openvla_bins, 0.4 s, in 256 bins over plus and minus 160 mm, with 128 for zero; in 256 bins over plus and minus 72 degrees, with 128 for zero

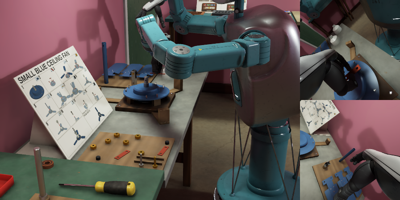R 6 -347 1866, 2 93 36, -98 9 -20, 96, tips 15 -12 123, 21 106 124, 4 106 125. L 29 -103 1624, -1 99 13, -28 12 -95, 4, tips 18 -32 107, 18 -59 108, 6 -44 65. Base. Camera 616, -2 -93 -36

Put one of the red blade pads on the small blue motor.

128 128 128 128 128 128 255 128 128 128 128 128 128 128 128 128 135 140 185 124 168 144 0 128 128 128 128 128 128 128 128 128 128 128 128
